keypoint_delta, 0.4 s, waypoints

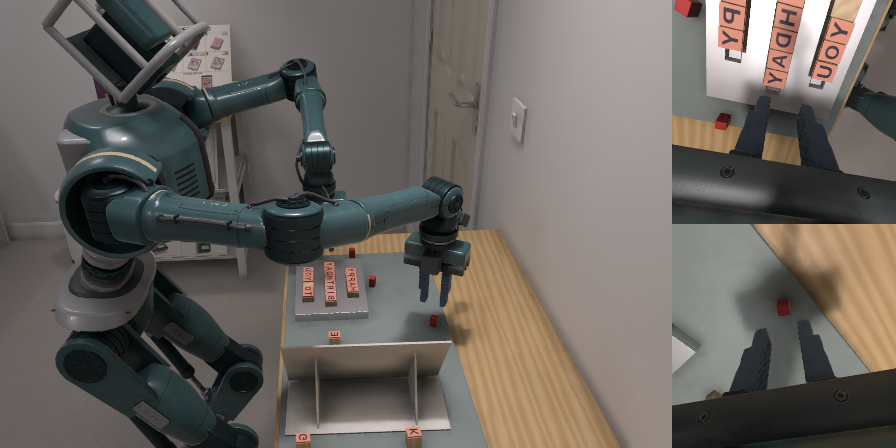R 167 670 934, -1 100 0, 90 1 -43, 27. L -48 671 1137, 1 100 0, -100 1 -3, 27. Base. Camera 751, -1 48 88, 100 3 0

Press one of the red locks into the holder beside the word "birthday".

R505507512500500500500500500 L565505569500501501500501501 B500500500
